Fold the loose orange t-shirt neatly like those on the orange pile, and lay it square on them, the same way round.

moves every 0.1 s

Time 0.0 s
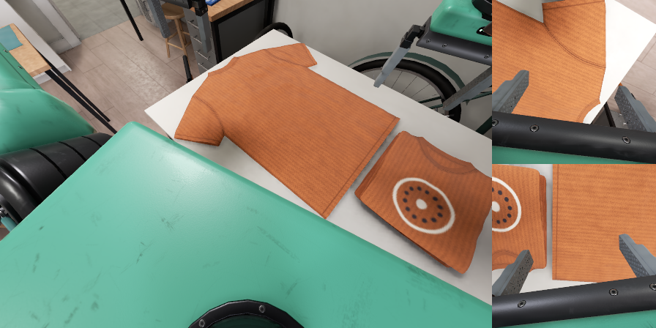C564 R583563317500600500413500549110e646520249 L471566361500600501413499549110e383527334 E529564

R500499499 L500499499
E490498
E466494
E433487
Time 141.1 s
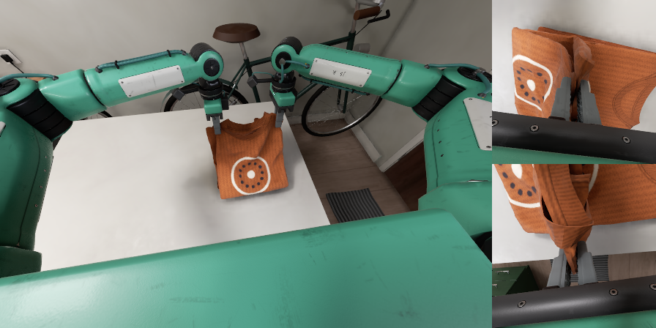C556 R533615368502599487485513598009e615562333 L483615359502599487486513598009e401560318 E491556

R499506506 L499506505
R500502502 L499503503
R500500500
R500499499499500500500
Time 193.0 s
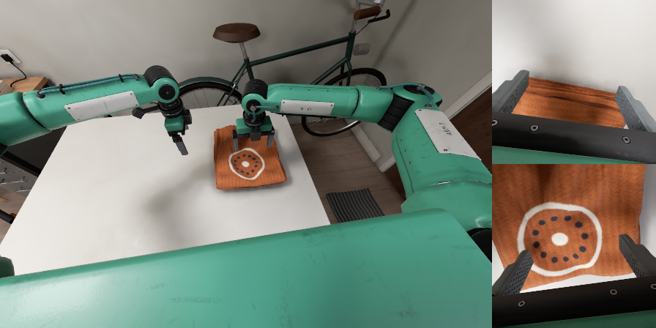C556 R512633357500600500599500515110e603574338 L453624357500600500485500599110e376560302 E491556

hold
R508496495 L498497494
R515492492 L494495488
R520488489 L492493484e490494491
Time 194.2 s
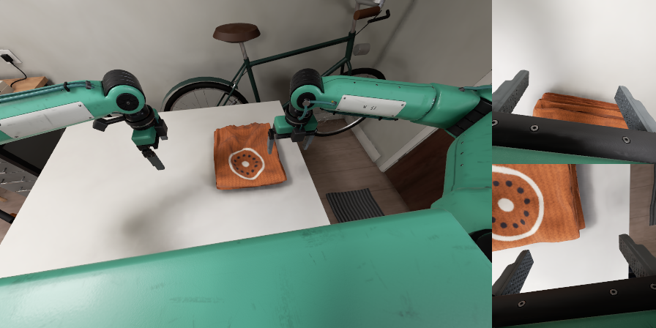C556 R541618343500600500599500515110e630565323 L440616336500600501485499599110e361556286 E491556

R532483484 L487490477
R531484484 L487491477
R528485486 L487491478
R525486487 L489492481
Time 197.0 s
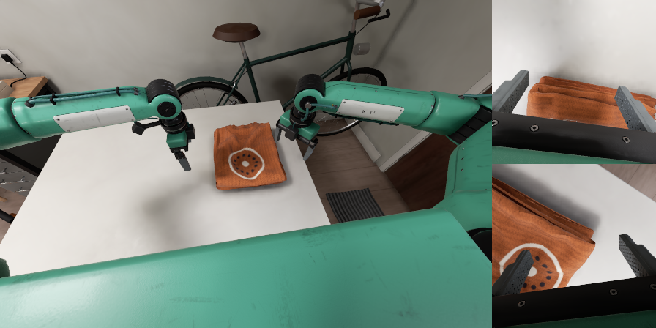C556 R544626350500600500571500429110e633568320 L459625342500600500485500599110e374559300 E491556

R487512510500518500500e486505511 L519510513
R487512510500518500500 L519509513
R488511510501517499500 L518509512
R489511509501516499500 L517509511
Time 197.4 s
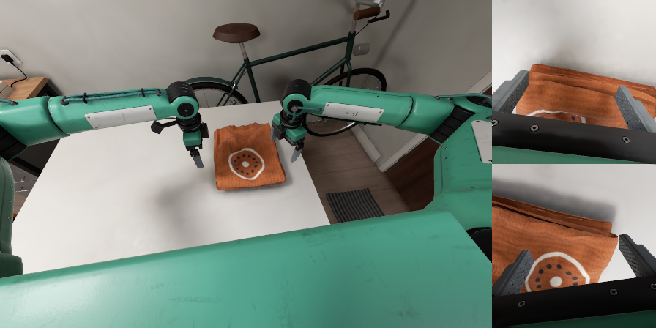C556 R539632355500600500549500413110e627572324 L467630348500600500485500599110e382562307 E491556

R489510508500516500500 L516508511
R490510508500515500500 L515507510
R490509508501514500500 L514507510
R491508507501512500500 L513506509
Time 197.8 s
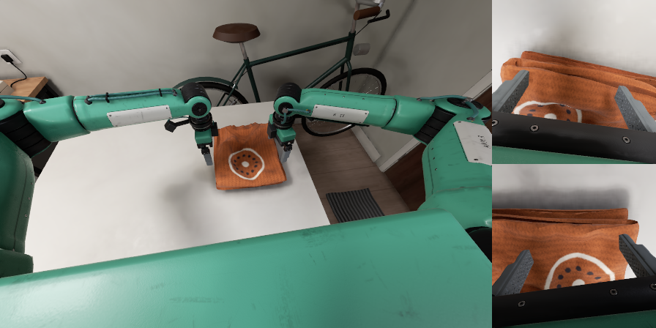C556 R534637359500600500529500404110e622575327 L474633353500600500485500599110e389565312 E491556

R492507506500511500500 L512506508
R493506505500510500500 L510505507
R494505504500508500500 L508504505
R496502501500505500500 L504502502
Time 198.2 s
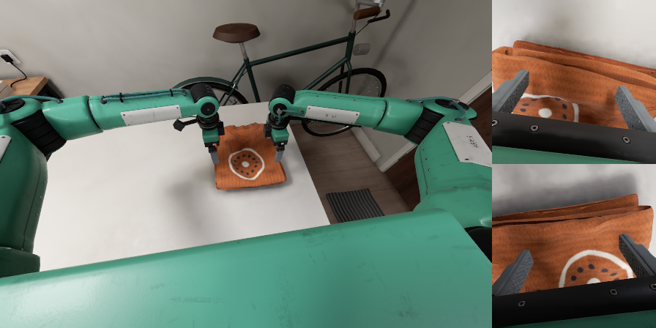C556 R532640361500600499515499401110e619577329 L478636356500600500485500599110e394566314 E491556

L502500500
hold
R500499499
hold
R500503500 L502503499
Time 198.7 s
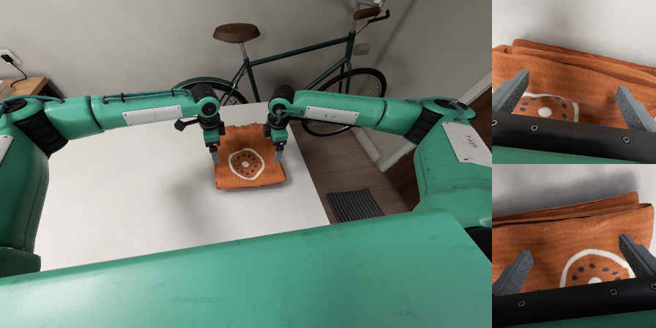C556 R532639361500600500514500401110e619577329 L478636356500600500485500599110e395567315 E491556

R501506501 L505507499
R502508502 L506511499
R502510502 L507512499
R501512501 L506514499
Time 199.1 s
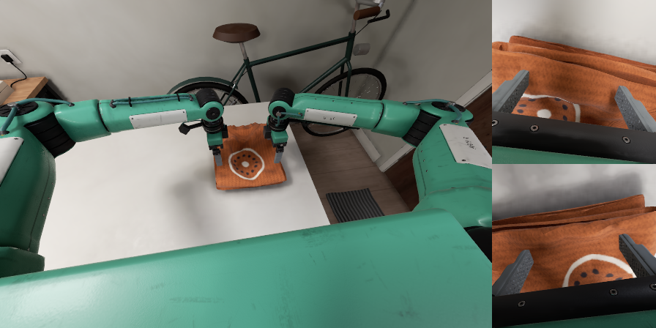C556 R532643362500600499514499401110e618579328 L481640356500600500485500599110e397569316 E491556

R501513500 L503516499
R501513500 L501517499
R500513500 L500517499e504506501
R500512499e498503501 L500517499e505506501
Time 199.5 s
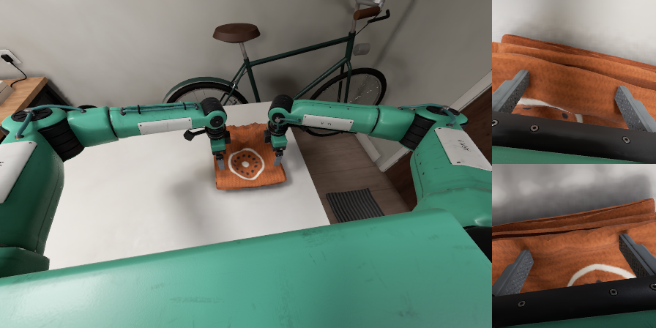C556 R533650363501600499515499401110e618582328 L482648356500600500485500599110e399573316 E491556

R500511499 L500515499e505508501
R500509499 L500513499e504509500
R499507499 L499510499
R499504499 L499506498
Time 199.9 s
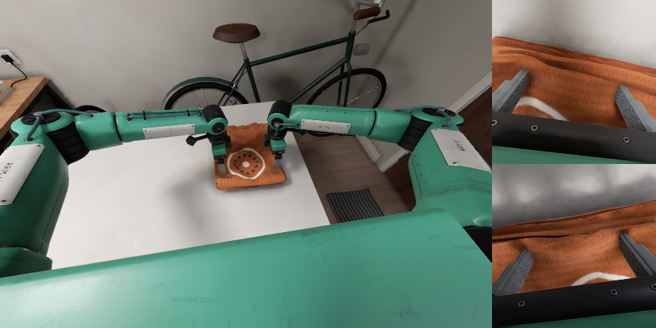C556 R533654363500600500515500401110e617583328 L482654356501600500485500599110e400576316 E491556

L499503499
R500500499
hold
hold
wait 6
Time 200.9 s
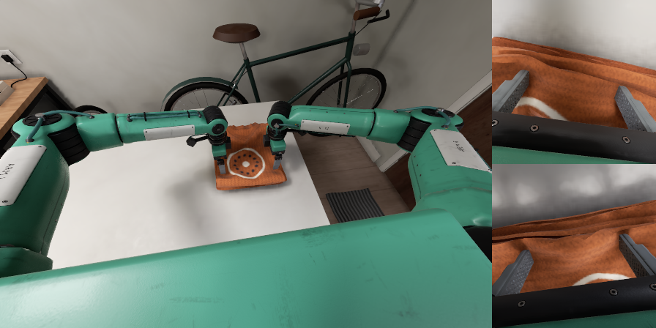C556 R533655363500600500515500401110e618583328 L482655356501600500485500599110e400576316 E491556

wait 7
R501500499
R502500499 L498500499
R503499500 L497500498
R504499500 L496499498
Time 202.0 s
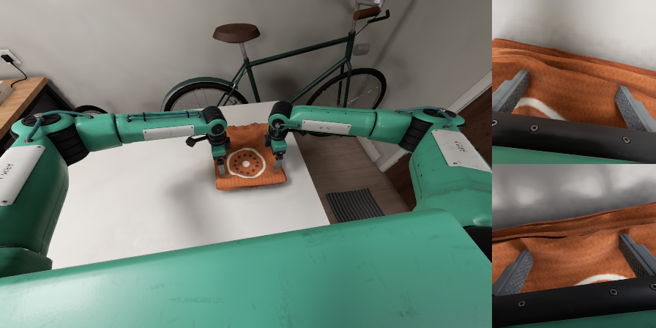C556 R534654363500600500515500401110e618583328 L482655356501600500485500599110e399576316 E491556

R505499500 L496499499
R505500500 L496500499
R505500500 L496500499
R504499500
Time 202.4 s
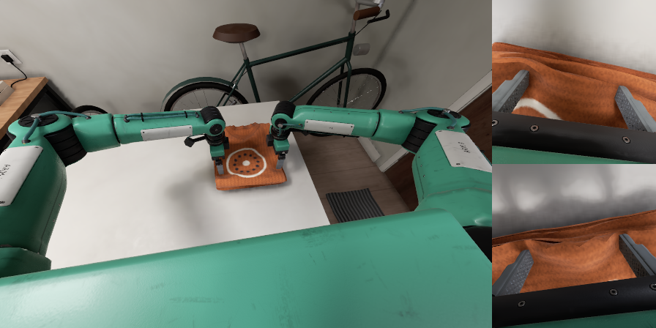C556 R536655363500600500515500401110e620583327 L481655356501600500485500599110e398576315 E491556

R503499499 L497500499
R503499499 L497500498
hold
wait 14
L499499499
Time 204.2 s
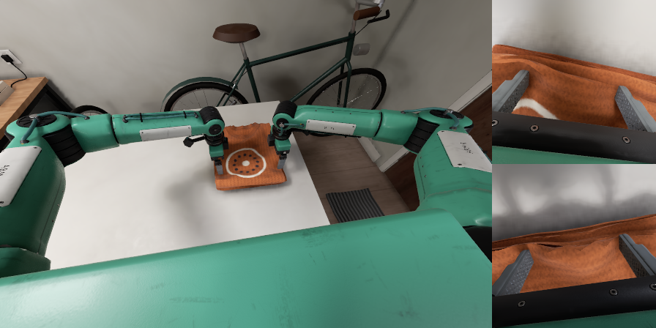C556 R537654363500600500515500401110e621582326 L480655356501600500485500599110e398576315 E491556

R500495500 L499495499
R500490499 L499490499
R500486499 L500487499
R499484499 L500484499
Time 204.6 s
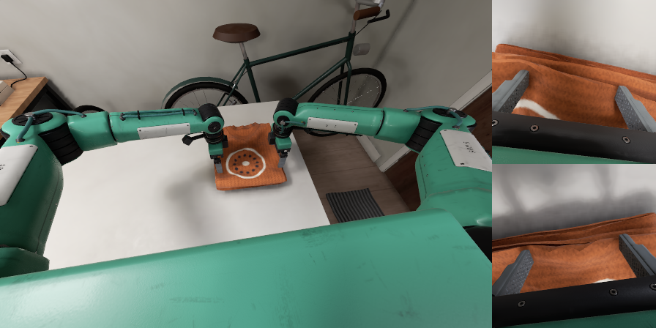C556 R538651363500600500515500401110e621581326 L480651355500600500485500599110e397575315 E491556

R499482499 L500481499
R499480499 L499480499
R499480499 L499480499
R499480499 L499481499
